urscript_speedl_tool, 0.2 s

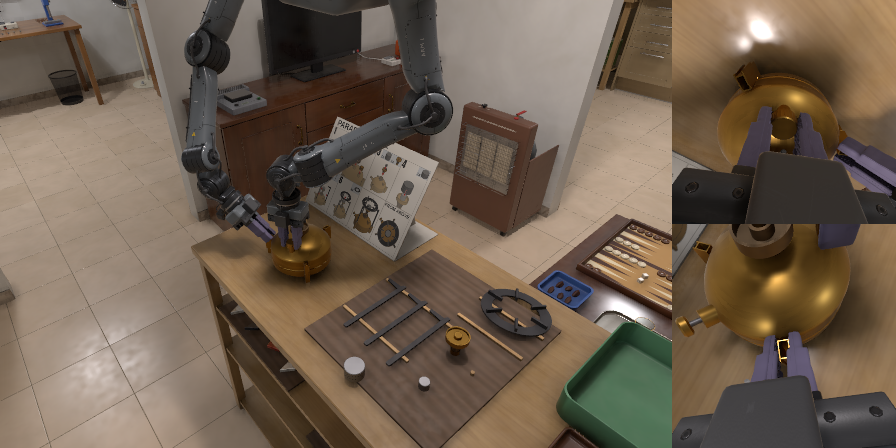R -211 789 1034, 67 71 -21, -30 0 -95, 12. L -136 745 947, 0 100 0, -94 0 35, 26. Base. Camera 854, -1 59 81, 100 2 0

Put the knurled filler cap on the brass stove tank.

speedl(in_tool([0.000, 0.000, 0.000, 0.00, 0.00, 0.00]), a=5) # right
rq_move(255) # right
speedl(in_tool([0.000, 0.000, 0.000, 0.01, 0.00, 1.93]), a=5) # left
rq_move(255) # left
set_base([0.000, 0.000, 0.00])
